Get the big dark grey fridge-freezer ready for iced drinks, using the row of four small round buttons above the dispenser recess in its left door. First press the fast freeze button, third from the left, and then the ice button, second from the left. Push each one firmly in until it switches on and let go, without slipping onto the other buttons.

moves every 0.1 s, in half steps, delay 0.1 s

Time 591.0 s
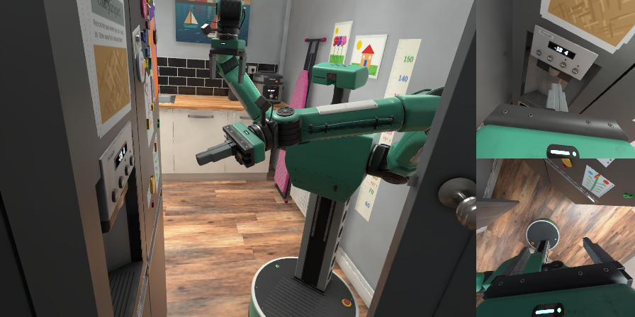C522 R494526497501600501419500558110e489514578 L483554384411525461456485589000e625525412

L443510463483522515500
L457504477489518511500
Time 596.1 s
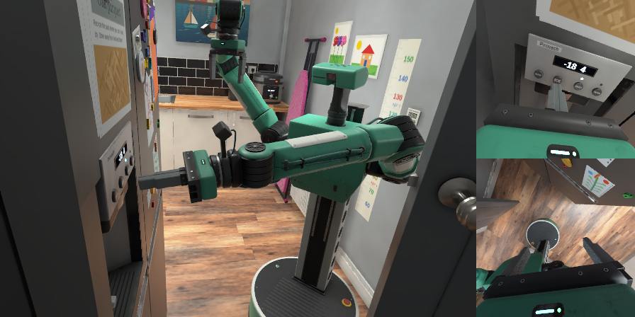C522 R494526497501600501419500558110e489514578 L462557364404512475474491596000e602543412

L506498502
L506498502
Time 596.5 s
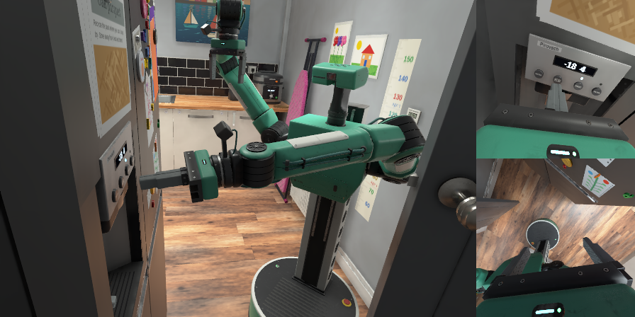C522 R494526497501600501419500558110e489514578 L462557364404512475474491596000e602543411

L536480503500500500540
L566462503500500500540
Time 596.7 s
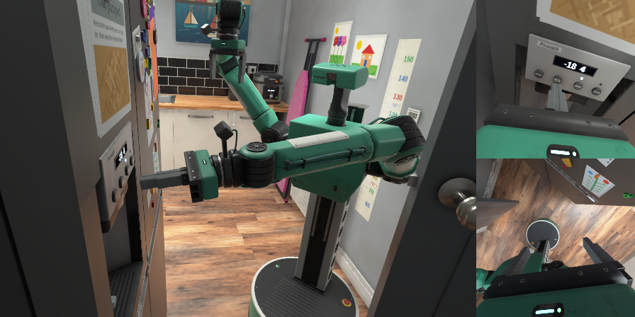C522 R494526497501600501419500558110e489514578 L463557364404512475474491596000e602543411

L582454503502500501540
L576458506500500500540
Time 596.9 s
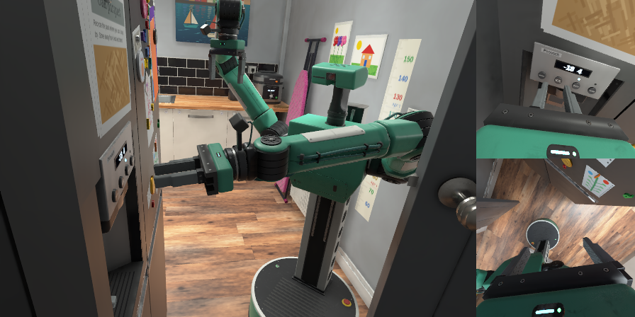C522 R494526497501600501419500558110e489514578 L471552364404512475473491596043e610539409

L559466506500500500540
L542476505500500500539
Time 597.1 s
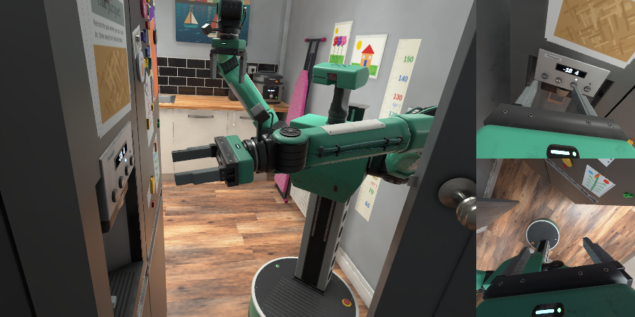C522 R494526497501600501419500558110e489514578 L479547365404512474473491596082e619535407

L522488502
hold
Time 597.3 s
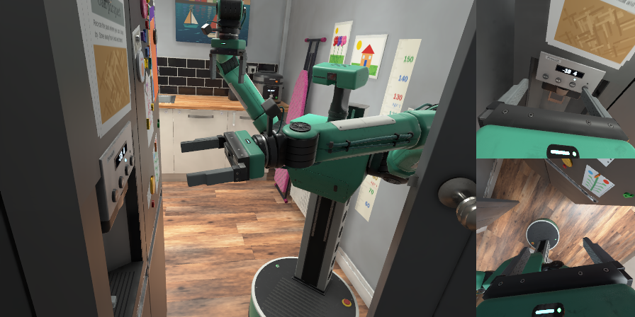C522 R494526497501600501419500558110e489514578 L482545365404512474473491596110e624533407

hold
hold
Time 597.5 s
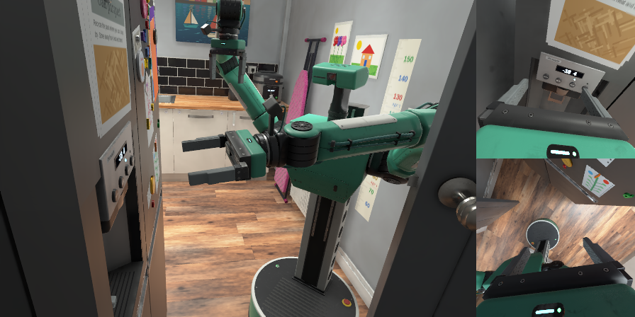C522 R494526497501600501419500558110e489514578 L482545365404512474473491596110e624532407

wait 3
L502498501
hold
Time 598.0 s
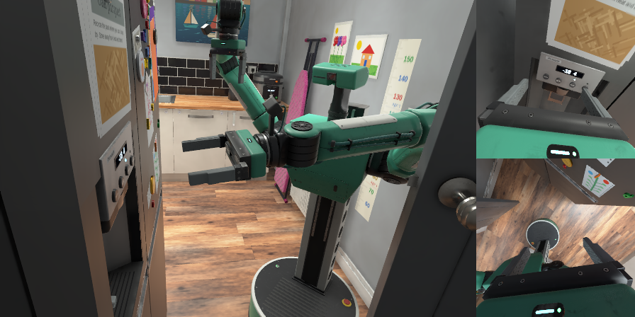C522 R494526497501600501419500558110e489514578 L482545365404512474473491596110e624532407

hold
hold
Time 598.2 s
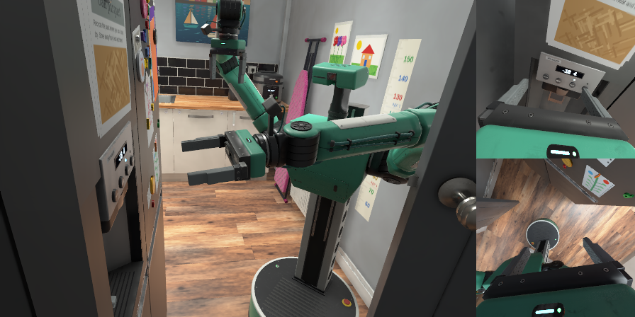C522 R494526497501600501419500558110e489514578 L482545365404512474473491596110e624532407

hold
hold
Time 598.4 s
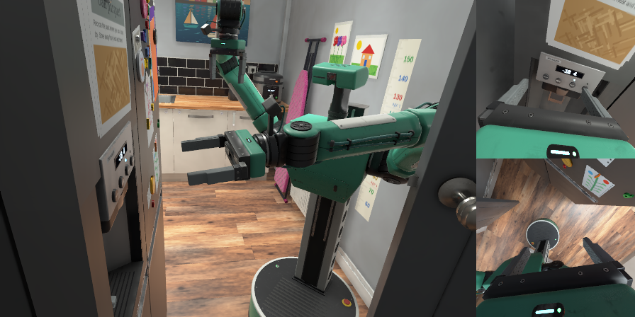C522 R494526497501600501419500558110e489514578 L482545365404512474473491596110e624532407

hold
hold
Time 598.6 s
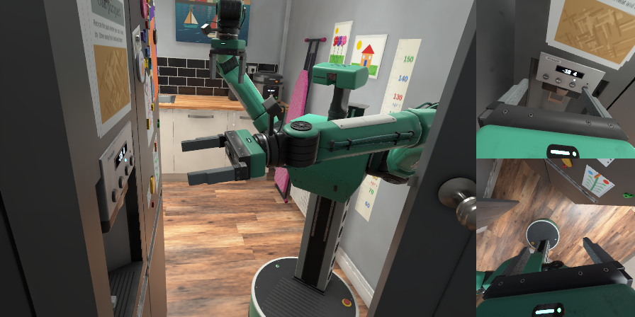C522 R494526497501600501419500558110e489514578 L482545365404512474473491596110e624532407

hold
hold
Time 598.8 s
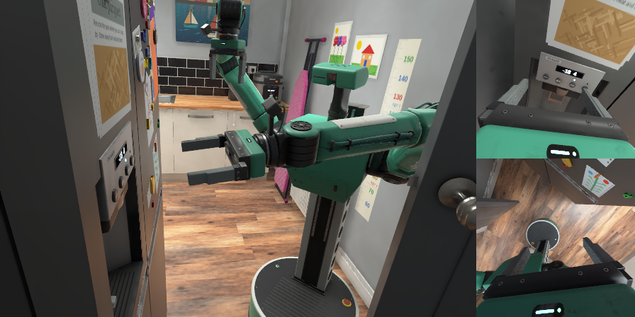C522 R494526497501600501419500558110e489514578 L482545365404512474473491596110e624532407

done
